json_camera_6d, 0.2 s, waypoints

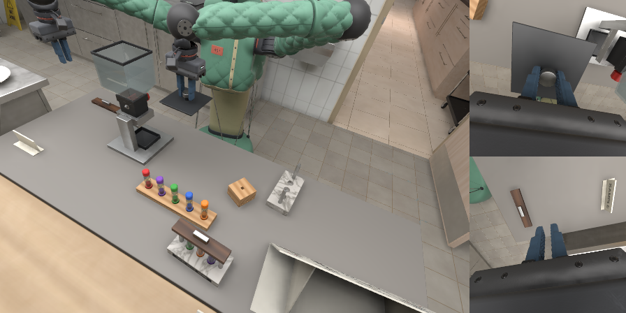R -595 -345 838, -11 70 71, -45 60 -67, 12. L -154 -199 761, -11 70 70, -88 -40 25, 27. Base. Camera 687, 12 -70 -70
{"right": {"position": [-0.595, -0.345, 0.838], "rotation": [0.888, 0.391, -0.243, -0.446, 0.599, -0.666], "gripper": 0.012}, "left": {"position": [-0.154, -0.199, 0.761], "rotation": [-0.459, 0.593, -0.662, -0.881, -0.398, 0.254], "gripper": 0.027}, "base": [0.000, 0.000, 0.000]}

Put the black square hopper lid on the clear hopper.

{"right": {"position": [-0.595, -0.345, 0.838], "rotation": [0.888, 0.391, -0.243, -0.446, 0.599, -0.666], "gripper": 0.012}, "left": {"position": [-0.159, -0.238, 0.718], "rotation": [-0.458, 0.593, -0.662, -0.882, -0.397, 0.254], "gripper": 0.000}, "base": [0.000, 0.000, 0.000]}
